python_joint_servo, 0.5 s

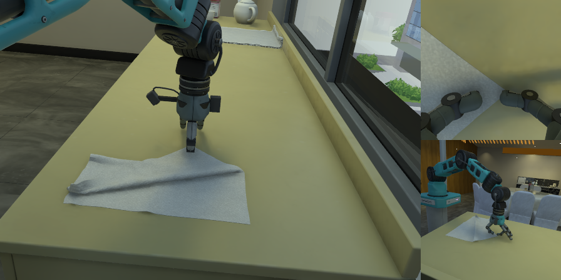R joints 21 69 57 0 54 -25, 618 -229 5, -1 0 -100, 100 7 -1, 15, tips 0 -15 108, 19 87 108, 0 14 109, -19 87 108. Camera -99 -272 385, 89 0 -45, 4 -100 8
arm.servo_j([0.364, 1.206, 0.994, 0.008, 0.947, -0.439])
arm.gripper.move(0.015)
arm.move_thumb(0.000, -0.015, 0.108)
arm.move_index(0.019, 0.087, 0.108)
arm.move_middle(0.000, 0.014, 0.109)
arm.move_ring(-0.019, 0.087, 0.108)

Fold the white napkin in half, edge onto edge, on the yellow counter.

arm.servo_j([0.362, 1.223, 0.948, 0.005, 0.972, -0.434])
arm.gripper.move(0.024)
arm.move_thumb(0.000, -0.020, 0.108)
arm.move_index(0.019, 0.087, 0.109)
arm.move_middle(0.000, 0.018, 0.109)
arm.move_ring(-0.019, 0.087, 0.109)
